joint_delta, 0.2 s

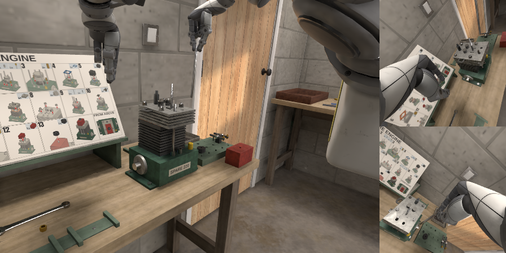R joints 113 66 -93 132 69 -71 95, 595 -111 434, 9 1 -100, 100 3 9, 0, tips 17 40 134, 18 58 136, 7 49 67, -11 46 61. L joints 116 78 -115 129 77 -35 47, 595 194 352, 0 0 -100, -81 58 0, 14, tips 15 -31 134, 16 -74 136, 7 -47 80, -11 -43 71. Torso joints 690. Base. Camera 42 512 422, 64 -71 -29, -73 -68 6

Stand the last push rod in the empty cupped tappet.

R527432502492532415623500t501510497i501488496m500500500r500499501 L500500500500500500500501t500500500i500500500m500500500r500500500 B500500500
